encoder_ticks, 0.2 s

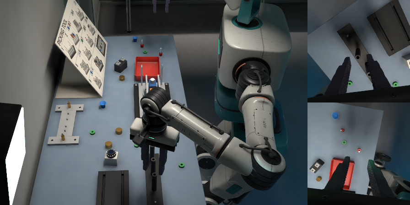R joints 120 67 -93 102 108 -112 -63, 400 -360 232, 0 0 -100, -98 -20 0, 42. L joints 90 94 -75 120 98 -103 -76, 319 437 120, 0 0 -100, 98 -21 0, 38. Torso joints 330. Base. Camera 236 1133 981, 9 -75 -65, -99 -14 2
3418,2808,990,3213,3275,779,1335,42,3068,3115,1196,3411,3158,881,1189,38,330,0,0,2048

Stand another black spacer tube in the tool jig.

3418,2807,990,3213,3275,779,1335,42,3046,3127,1178,3423,3141,919,1188,38,330,0,0,2048
